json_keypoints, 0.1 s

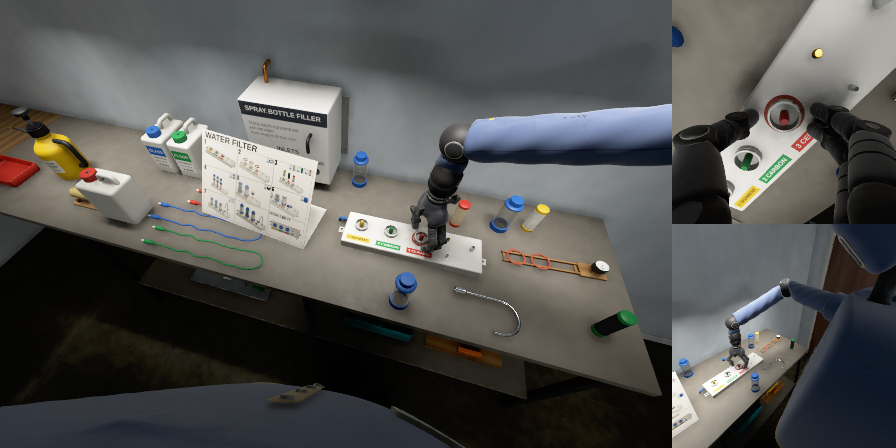R 727 -98 60, 0 0 -100, -83 -56 0, 66, tips 0 -45 176, 15 43 178, -15 43 178. Base. Camera 130 16 832, 58 17 -80, 28 -96 0
{"arm": {"points": [726.9, -98.2, 180.2, 762.2, -74.3, 60.2, 691.4, -122.4, 60.3], "thumb": [0.0, -44.9, 176.5], "index": [15.2, 43.0, 178.1], "middle": [-15.2, 43.2, 178.3]}, "base": [0.0, 0.0, 0.000]}

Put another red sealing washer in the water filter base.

{"arm": {"points": [726.0, -110.2, 213.1, 766.7, -84.6, 94.1, 690.4, -134.5, 92.2], "thumb": [0.0, -47.9, 176.5], "index": [15.2, 46.0, 178.1], "middle": [-15.2, 46.3, 178.3]}}
